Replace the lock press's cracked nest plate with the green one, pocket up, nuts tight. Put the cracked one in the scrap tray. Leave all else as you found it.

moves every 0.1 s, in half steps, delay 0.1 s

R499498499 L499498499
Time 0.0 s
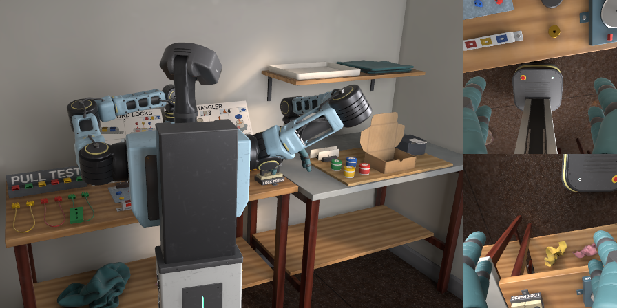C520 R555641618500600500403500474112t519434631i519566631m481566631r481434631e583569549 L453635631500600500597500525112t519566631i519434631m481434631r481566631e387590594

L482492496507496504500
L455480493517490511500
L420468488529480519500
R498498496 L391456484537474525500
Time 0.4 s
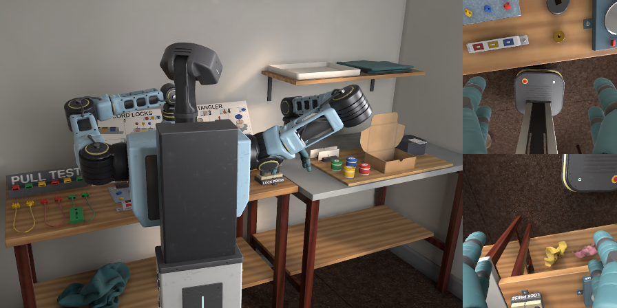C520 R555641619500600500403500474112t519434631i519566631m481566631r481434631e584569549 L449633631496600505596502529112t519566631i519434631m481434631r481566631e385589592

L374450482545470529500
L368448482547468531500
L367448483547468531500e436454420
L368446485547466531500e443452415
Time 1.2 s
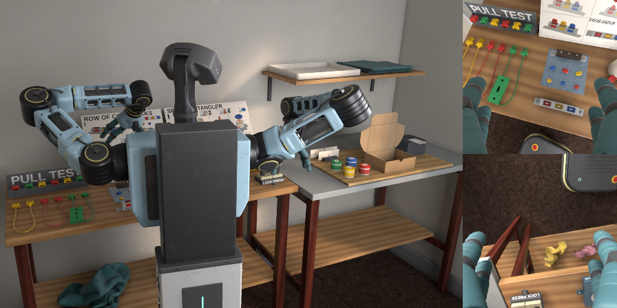C520 R555641618500600500403500474112t519434631i519566631m481566631r481434631e584569549 L405616627456577546577506564112t519566631i519434631m481434631r481566631e363576568

L381454486542470529500e470490427
L404462488535476525500
L436474492523484516500
L466486495
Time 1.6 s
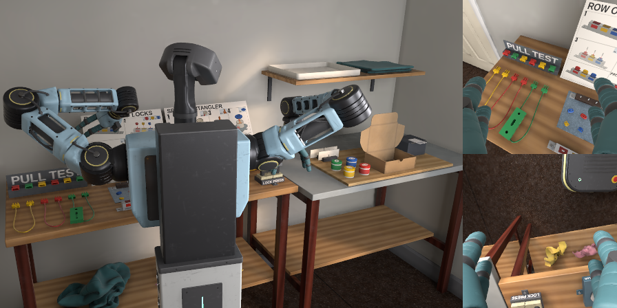C520 R555641618500600500403500474112t519434631i519566631m481566631r481434631e584569549 L386609625437557553565500576112t519566631i519434631m481434631r481566631e357574555

hold
hold
hold
hold
hold
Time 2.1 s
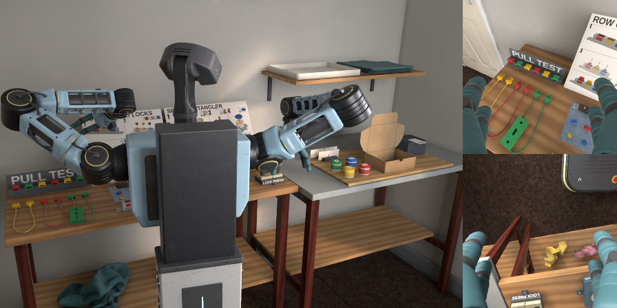C520 R555641618500600500403500474112t519434631i519566631m481566631r481434631e584569549 L383607625434553553563500578112t519566631i519434631m481434631r481566631e356575553

L498500496
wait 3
L490520490487508490500t500493500i500507500m500507500r500493500
L477544484474516481500t500488500i500512500m500512500r500488500
L461574474455526469500t500488500i500512500m500512500r500488500
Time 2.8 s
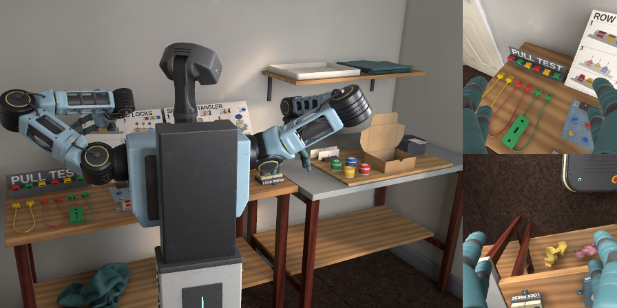C520 R555641618500600500403500474112t519434631i519566631m481566631r481434631e584569549 L382609625437557553565501576109t519562631i519437631m481437631r481563631e355576552

L453592469445534462500t500489500i500511500m500511500r500489500
L450604466440538456500t500489500i500511500m500511500r500489500
L450610466437540453500t500489500i500511500m500511500r500489500
L450612466437540453500t500489500i500511500m500511500r500489500
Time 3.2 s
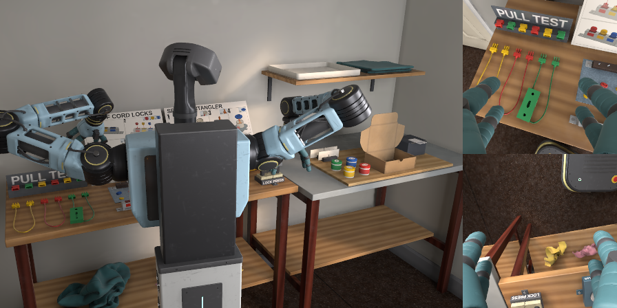C520 R554641618500600500403500474112t519434631i519566631m481566631r481434631e584569549 L375625620461583540579507561080t519547631i519451631m481451631r481549631e348587541

L450612469440538456500t500489500i500511500m500511500r500489500
L457614473445534462500t500496500i500510500m500510500r500490500e496524496
L464618477455528469500t500496500i500504500m500504500r500496500
L476620482467520477500t500499500
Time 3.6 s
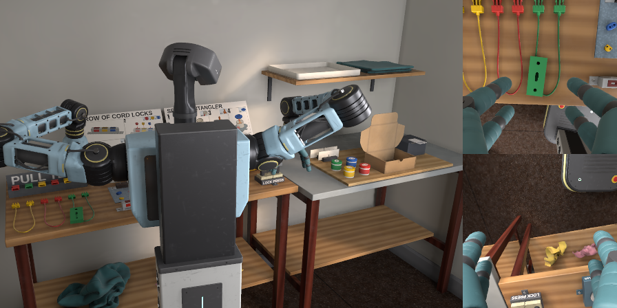C520 R554641618500600500403500474112t519434631i519566631m481566631r481434631e584569550 L368645614490599513591504541058t519537631i519463632m481463631r481537631e345596536

L483618486478514485500t500492499i500508499m500508499r500492499
L491600492t500499500i500501500m500501500r500499500
L496576496t500492499i500513498m500513498r500487498
L500544497t500502500i500498500m500498500r500502500
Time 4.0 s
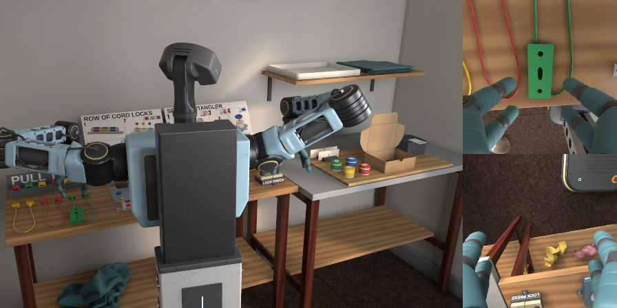C520 R554641618500600500403500474112t519434631i519566631m481566631r481434631e584569549 L365665612500600500594500533050t519533631i519467631m481467631r481533631e345599538

L500520497500500500500
hold
Lt500502500i500497500m500497500r500503500
hold
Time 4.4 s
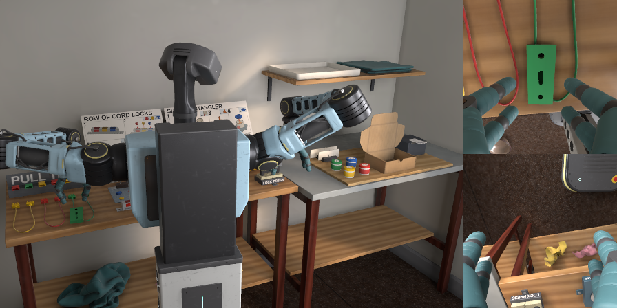C520 R554641618500600500403500474112t519434631i519566631m481566631r481434631e584569549 L365669612500600500594500533052t519534631i519466631m481466631r481534631e345600539

L501498499
hold
hold
L503498500
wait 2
L501498499
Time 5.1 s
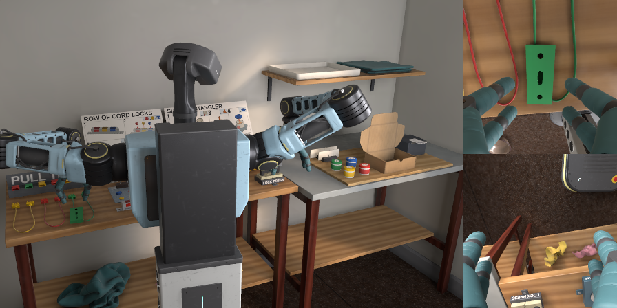C520 R554641618500600500403500474112t519434631i519566631m481566631r481434631e584569549 L365668612500600500594500533053t519534631i519465631m481465631r481535631e345600539

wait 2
L499518499t500497500i500504500m500504500r500496500
L499538499500502500500t500491499i500514498m500514498r500486498
L499562499t500496499i500507499m500507499r500493499
L500572500t500502500i500498500m500498500r500502500
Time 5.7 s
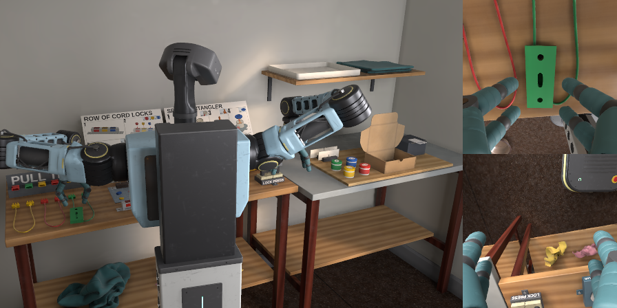C520 R554641618500600500403500474112t519434631i519566631m481566631r481434631e584569549 L365672612500600500595500532041t519529630i519472630m481472630r481528630e345601540

L500568500t500505501
L501552499
L501530499
hold
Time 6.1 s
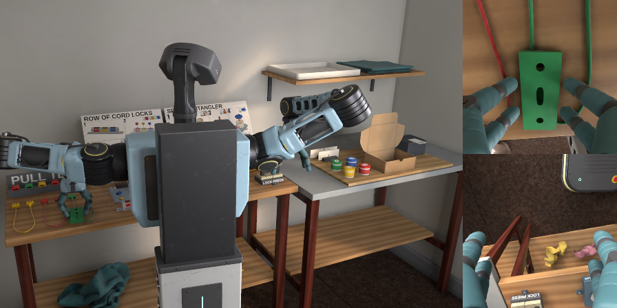C520 R554641618500600500403500474112t519434631i519566631m481566631r481434631e584569549 L365683613500600500595500532049t519533631i519468631m481468631r481532631e345603543

hold
hold
Lt500495500i500505500m500505500r500495500
hold
Lt500495500
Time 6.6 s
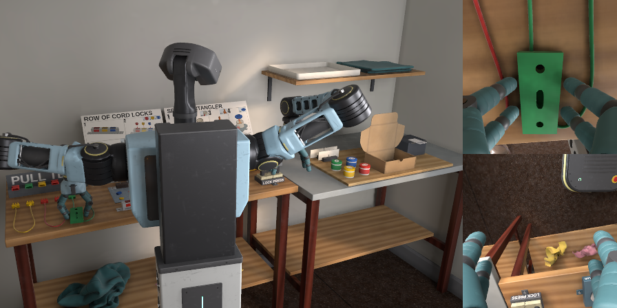C520 R554641618500600500403500474112t519434631i519566631m481566631r481434631e584569549 L365684613500600500595500532048t519532631i519468631m481468631r481532631e346603543

Lt500495500i500505500m500505500r500495500
Lt500496499i500505499m500505499r500495499
Lt500489497i500517496m500517496r500483496
Lt500482494i500528491m500527491r500473491
Lt500481494i500530489m500530489r500471490
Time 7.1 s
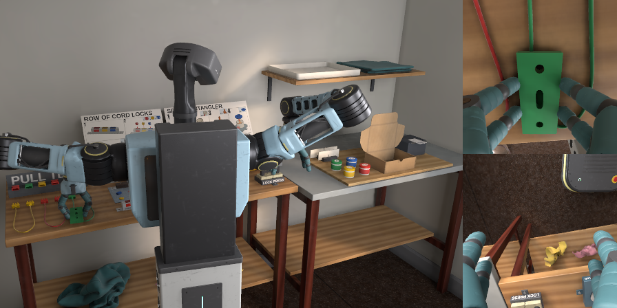C520 R554641618500600500403500474112t519434631i519566631m481566631r481434631e584569549 L365684613500600500595500532039t519527631i519472631m481472631r481527631e346603543

L500496497r500472489
L500486497
L499470499
L500450500
L500432500
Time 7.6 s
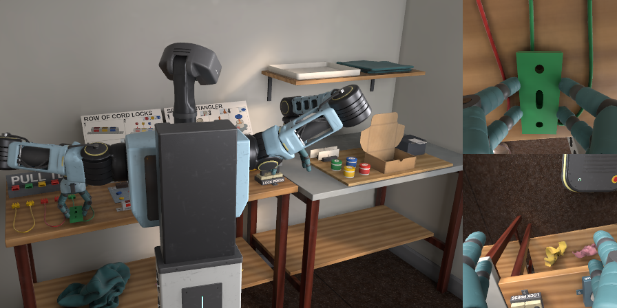C520 R554641618500600500403500474112t519434631i519566631m481566631r481434631e584569549 L365682612500600500595500532038t519526631i519472631m481473631r481527631e345603542

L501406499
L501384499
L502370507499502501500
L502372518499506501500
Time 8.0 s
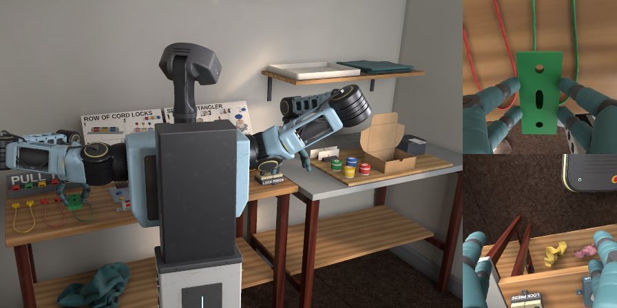C520 R554641618500600500403500474112t519434631i519566631m481566631r481434631e584569549 L365668613500600501595500532038t519526631i519472631m481473631r481527631e345601539

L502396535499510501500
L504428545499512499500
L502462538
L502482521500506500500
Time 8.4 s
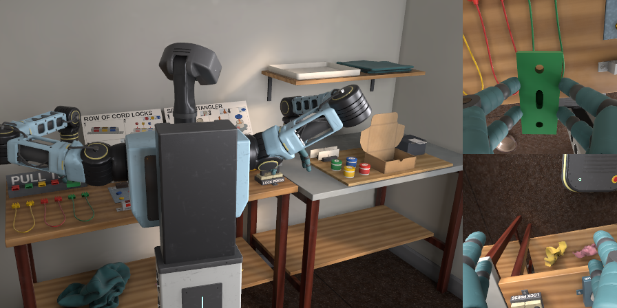C520 R554641618500600500403500474112t519434631i519566631m481566631r481434631e584569550 L365650617500600500596500528038t519526631i519472631m481473631r481527631e346596543

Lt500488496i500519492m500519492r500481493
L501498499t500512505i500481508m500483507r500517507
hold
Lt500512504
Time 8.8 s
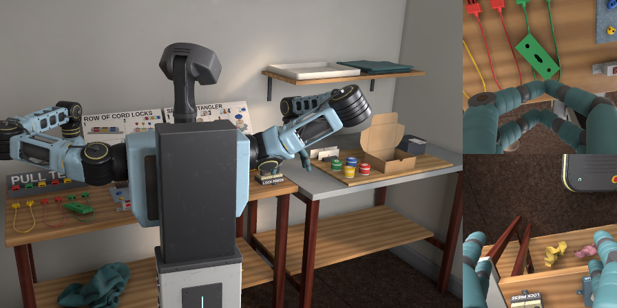C520 R554641618500600500403500474112t519434631i519566631m481566631r481434631e584569549 L365648620500600500597500525000t519511627i519496624m481493625r481507625e347595546

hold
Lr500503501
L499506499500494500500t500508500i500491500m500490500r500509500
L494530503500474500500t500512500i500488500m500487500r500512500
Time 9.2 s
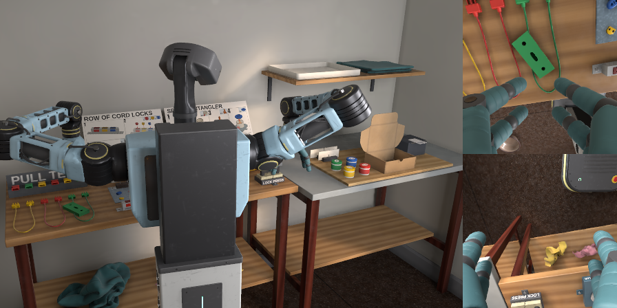C520 R554641618500600500403500474112t519434631i519566631m481566631r481434631e584569549 L365648620500600500597500525029t519523631i519478631m481478631r481522631e347595546

L488558510500450500500i500489500m500489500r500511500
L481590515500424500500
L478602518501412499500
L479594513503420500500
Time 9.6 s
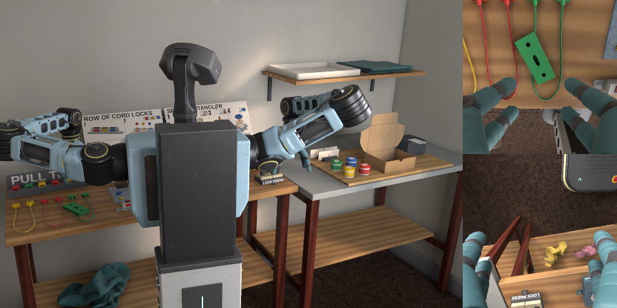C520 R554641618500600500403500474112t519434631i519566631m481566631r481434631e584569549 L364656622500600499588500547051t519534631i519467631m481467631r481533631e347597548

L485570510501440501500
L492540503501466501500
hold
hold
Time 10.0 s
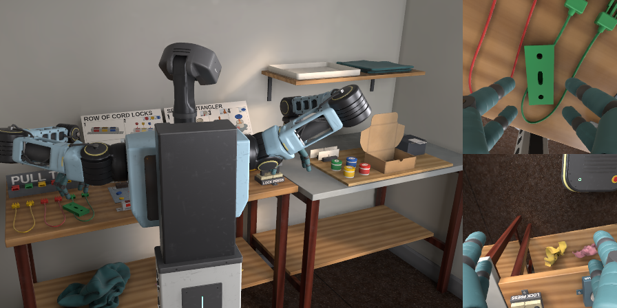C520 R554641618500600500403500474112t519434631i519566631m481566631r481434631e584569549 L361669624500600500564500577053t519535631i519466631m481466631r481534631e347600550

hold
L500516500
L500536500500498500500
L500558500e503510514
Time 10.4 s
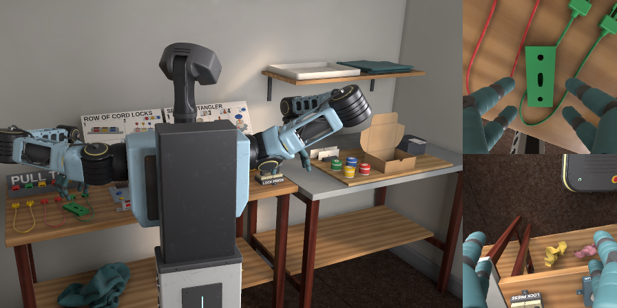C520 R554641618500600500403500474112t519434631i519566631m481566631r481434631e584569549 L361670624500600500562500578053t519535631i519466631m481466631r481534631e347600550

L501570499e505510518
L501564499
L500548497
L500526497
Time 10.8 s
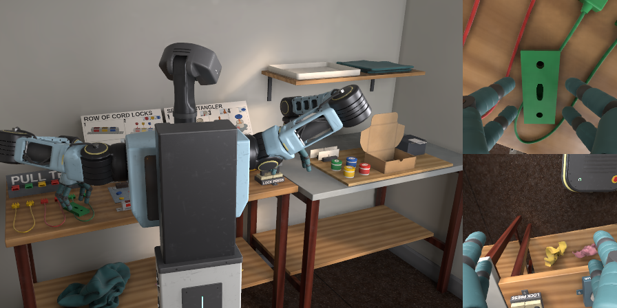C520 R554641618500600500403500474112t519434631i519566631m481566631r481434631e584569549 L361681624500600500562500579053t519535631i519466631m481466631r481534631e348602553

hold
hold
L501500499
hold
hold
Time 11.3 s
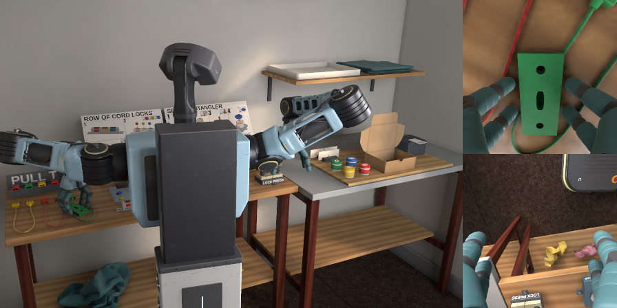C520 R554641618500600500403500474112t519434631i519566631m481566631r481434631e584569549 L361684624500600500562500579053t519535631i519466631m481466631r481534631e348603553

Lt500488500i500511500m500511500r500489500
Lt500495499i500507499m500507499r500493499
Lt500497500i500504500m500504500r500496500
Lt500499500i500502500m500502500r500498500
Lt500490498i500513497m500513497r500487497
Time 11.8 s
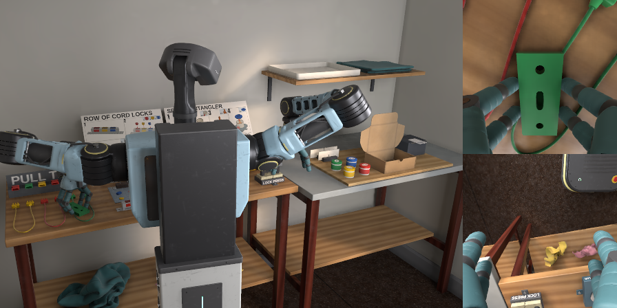C520 R554641618500600500403500474112t519434631i519566631m481566631r481434631e584569549 L361684624500600500562500579042t519529630i519471631m481471631r481529631e348603553

Lt500483496i500525493m500525493r500475493
Lt500480494i500530489m500530489r500470489
Li500530489
L501490499
L501478499
L501458499
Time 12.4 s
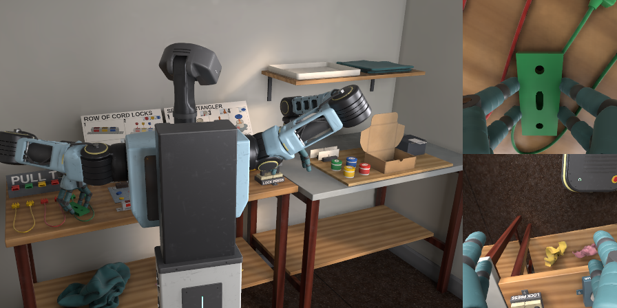C520 R554641618500600500403500474112t519434631i519566631m481566631r481434631e583569549 L361684624500600500562500579038t519527630i519473631m481473631r481527631e348603553

L500440497
L500420497500502500500
L500400497
L507388496500508500500
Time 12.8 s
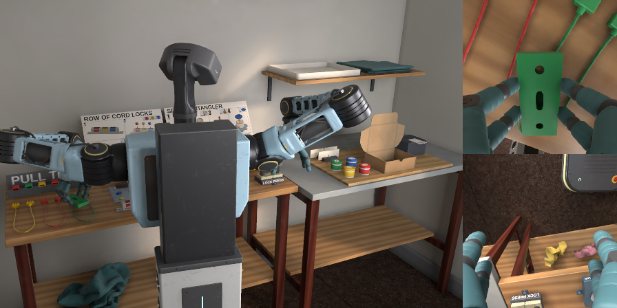C520 R554641618500600500403500474112t519434631i519566631m481566631r481434631e584569549 L361673624500600500562500579038t519527630i519473631m481473631r481527631e347601551

L520384491500518500500
L539394479500534500500
L560410469500552500500
L570432464499562499500e500480486
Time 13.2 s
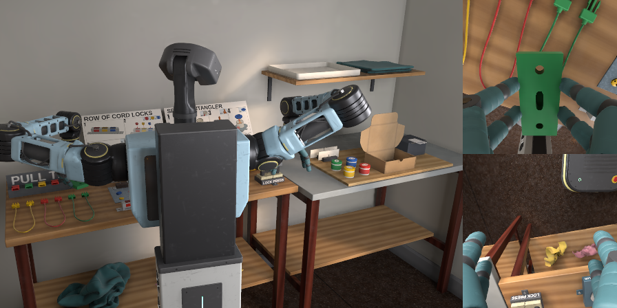C520 R554641618500600500403500474112t519434631i519566631m481566631r481434631e584569549 L365655622500600501571499570038t519527630i519473631m481473631r481527631e347597548

L568456466499560499500e501484493
L552476475499546499500
L529490484
hold
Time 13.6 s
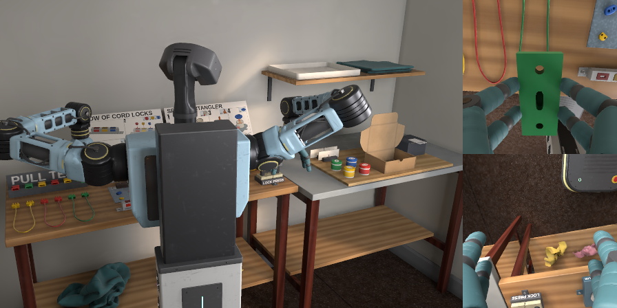C520 R555641618500600500403500474112t519434631i519566631m481566631r481434631e584569549 L375648617500600501589500545038t519527630i519473631m481473631r481527631e347595546

hold
L501500499
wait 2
B501496500
B502490500
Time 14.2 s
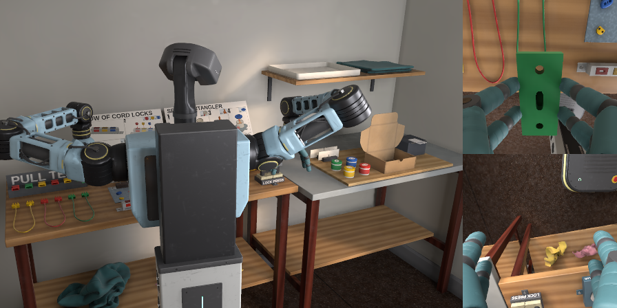C520 R554641618500600500403500474112t519434631i519566631m481566631r481434631e584569549 L376648617501600500590499543038t519527630i519473631m481473631r481527631e347595546

B504483500
B505475500
B507468500
B508461500
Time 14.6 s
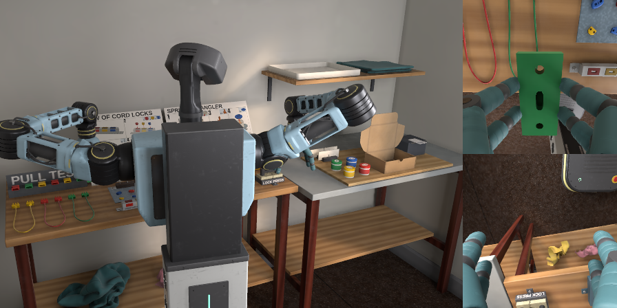C520 R560641621500600500403500474112t519434631i519566631m481566631r481434631e590569552 L381648620501600500590499543038t519527630i519473631m481473631r481527631e353595549

B510456500
B511450500
B512445500
B512440500
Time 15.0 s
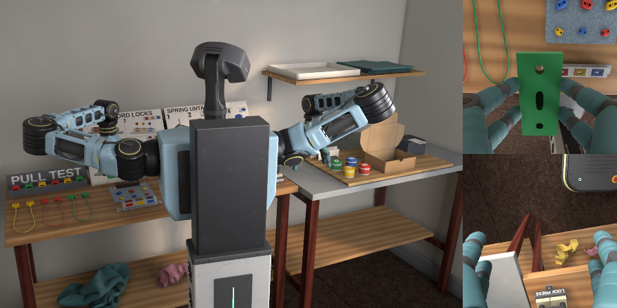C520 R577641630500600500403500474112t519434631i519566631m481566631r481434631e606569561 L398648629501600500590499543038t519527630i519473631m481473631r481527631e370595557

B513436500
B514433500
B515431500
B515429500
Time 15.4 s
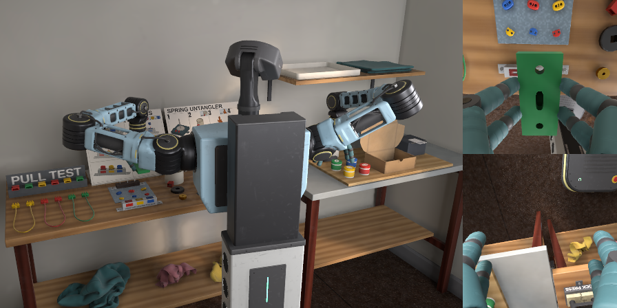C520 R601641642500600500403500474112t519434631i519566631m481566631r481434631e631569573 L423648641501600500590499543038t519527630i519473631m481473631r481527631e394595570

B515428500
B516427500
B516428500
B515429500
